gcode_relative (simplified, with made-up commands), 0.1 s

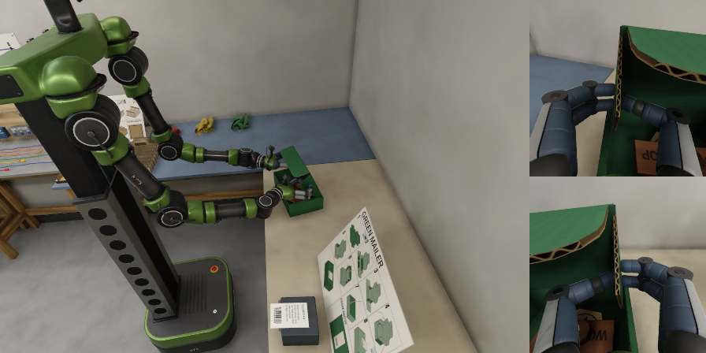R 708 -63 142, 99 10 -8, 10 -99 0, 0, tips 0 -5 125, 12 10 129, -12 10 130. L 683 148 140, 99 12 -9, 12 -99 0, 0, tips 0 5 125, 12 -10 129, -12 -10 130. Base. Camera 458 -985 992, 5 77 -63, 99 -14 -10

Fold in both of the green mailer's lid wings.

T1 G91 G1 X-3.0 Y0.1 Z-3.6 A0.2 B-1.6 C1.2 S0.0
T2 G91 G1 X-2.6 Y-0.9 Z-4.0 A0.1 B-1.6 C-1.5 S0.0
